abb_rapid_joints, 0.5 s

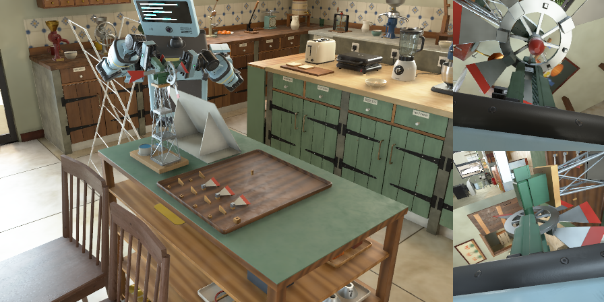R joints 121 20 -59 64 -112 56 -79, 752 -86 1295, 79 49 -38, -33 -19 -92, 0. L joints 108 5 -41 55 -90 39 80, 736 -51 1292, 53 -85 0, 32 20 93, 12. Torso joints 427. Base. Camera 2554 -70 1692, -91 13 -40, 14 99 -1
T_ROB_R: MoveAbsJ [120.8,20.0,-58.5,63.7,-112.0,56.0,-78.7], vmax, fine, tool0;
T_ROB_R: g_MoveTo 0.0;
T_ROB_L: MoveAbsJ [107.5,4.9,-41.1,54.5,-89.9,39.0,80.4], vmax, fine, tool0;
T_ROB_L: g_MoveTo 12.1;
Set_torso [427.2];
Set_base [0.0,0.0,0.0];

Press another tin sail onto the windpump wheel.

T_ROB_R: MoveAbsJ [120.8,20.0,-58.6,64.0,-112.3,56.1,-78.2], vmax, fine, tool0;
T_ROB_L: MoveAbsJ [108.1,3.8,-40.9,52.6,-89.5,38.8,79.2], vmax, fine, tool0;
T_ROB_L: g_MoveTo 0.2;
Set_base [-0.1,0.2,0.0];
